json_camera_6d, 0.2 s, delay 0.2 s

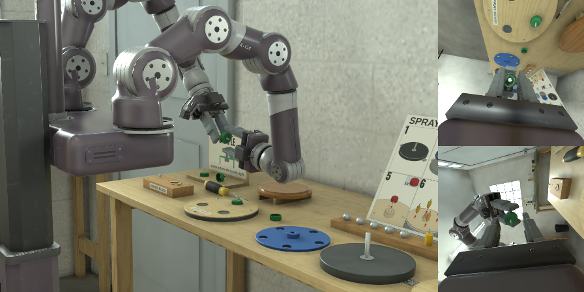R 29 -16 1573, -59 -30 75, -10 95 31, 48. L 6 -25 1603, 38 84 -38, 80 -9 59, 29. Base. Camera 447, 1 -99 -17
{"right": {"position": [0.029, -0.016, 1.573], "rotation": [0.804, -0.106, 0.584, -0.098, 0.946, 0.308], "gripper": 0.048}, "left": {"position": [0.006, -0.025, 1.603], "rotation": [-0.463, 0.529, 0.711, 0.801, -0.094, 0.592], "gripper": 0.029}, "base": [0.000, 0.000, 0.000]}

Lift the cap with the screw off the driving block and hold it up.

{"right": {"position": [0.024, -0.018, 1.578], "rotation": [0.806, -0.105, 0.583, -0.099, 0.946, 0.308], "gripper": 0.048}, "left": {"position": [0.006, -0.025, 1.603], "rotation": [-0.463, 0.529, 0.711, 0.801, -0.094, 0.592], "gripper": 0.023}, "base": [0.000, 0.000, 0.000]}
